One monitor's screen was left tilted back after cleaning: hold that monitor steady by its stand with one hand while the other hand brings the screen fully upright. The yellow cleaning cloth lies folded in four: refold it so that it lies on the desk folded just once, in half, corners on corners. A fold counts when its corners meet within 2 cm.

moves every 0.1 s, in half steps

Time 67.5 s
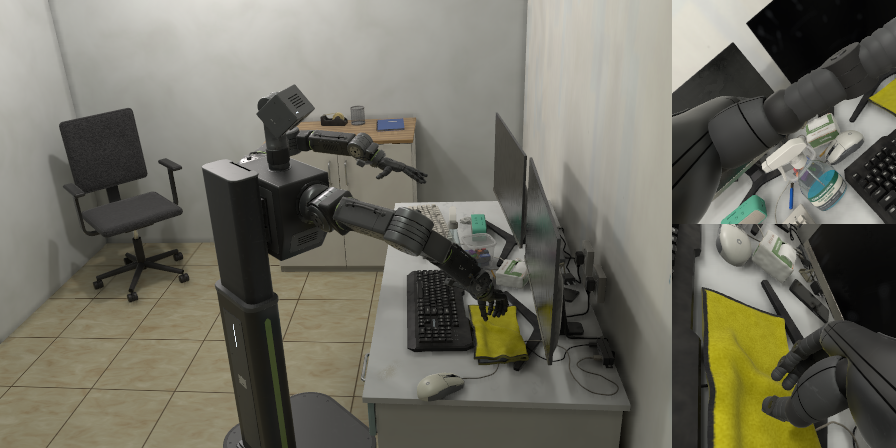C523 R591748650503600504569495573016t513525605i518553605m503553606r490554602l477556592e531655597 L543692763524595481408529525081t602499527i520390593m503385597r485378582l468397571e447659817

R480502446505468496500
R475508439507460495500
R473514440509454496500e469538476
R473520440511452495500e479540485 Le503502501
R473524440511450495500e491536495
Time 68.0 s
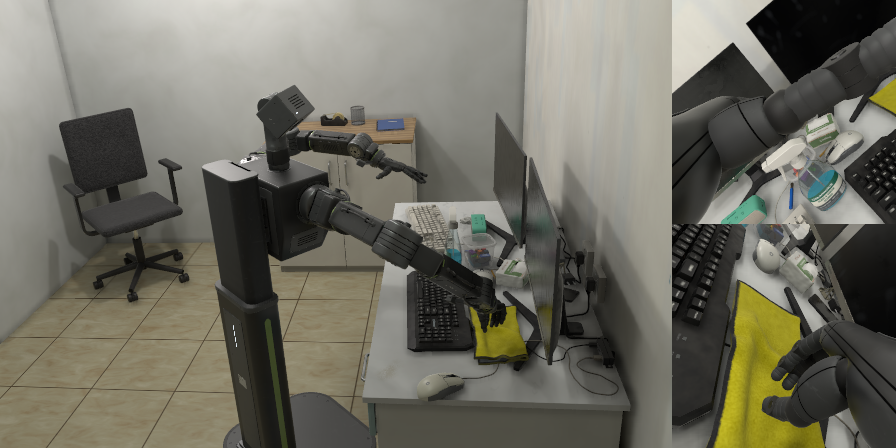C523 R587750638503600508548491587016t513525605i518553605m503553606r490554602l477556592e524661592 L543692763524595481408529525081t602499527i520390593m503385597r485378582l468397571e447659817

R473524440509452496500e500534500 Le503502501
R475524439508452494500e507532506
R476522443507454495500e508536508
R479520448507460497500e513532510
R482516457506468498500e513526510
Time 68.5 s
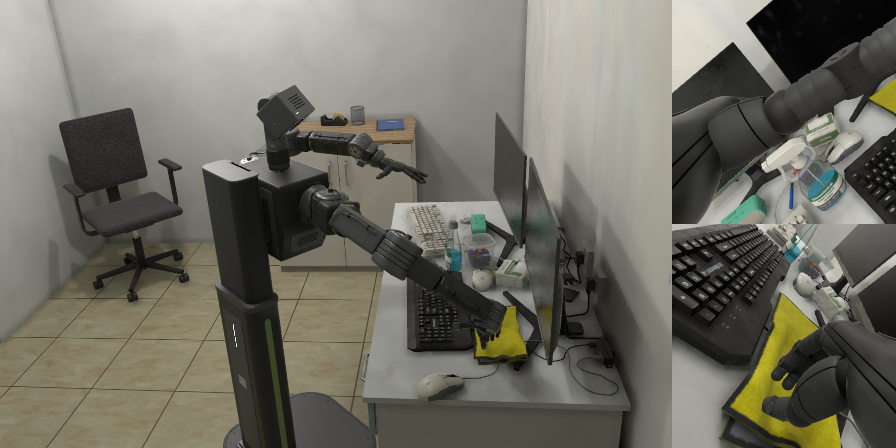C523 R582755627502599515519484597016t513525605i518553605m503553606r490554602l477556592e524667592 L543692763524595481408529525081t602499527i520390593m503385597r485378582l468397571e447659817

R484510467504476498500e512522508
R489506479502482499500e512514508
R493504488e504512505
Re506504504
hold
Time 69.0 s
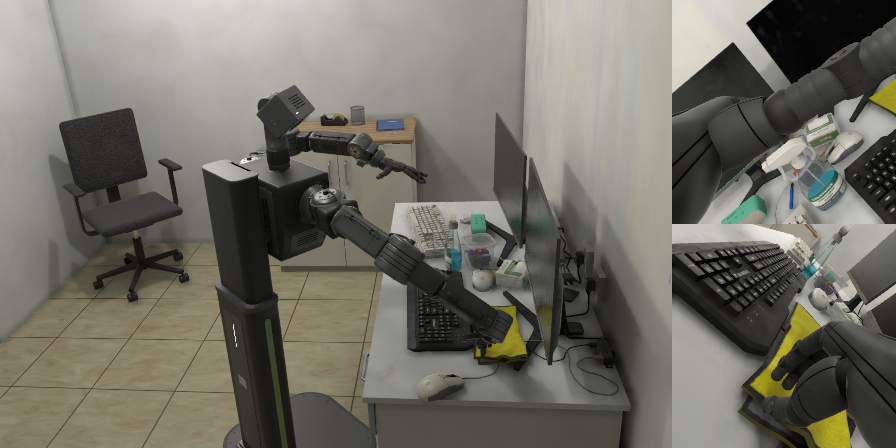C523 R581757622501598518507482598016t513525605i518553605m503553606r490554602l477556592e526670594 L543692763524595481408529525081t602499527i520390593m503385597r485378582l468397571e447659817

hold
hold
hold
R496498502
R494502502
R493504503497500499500
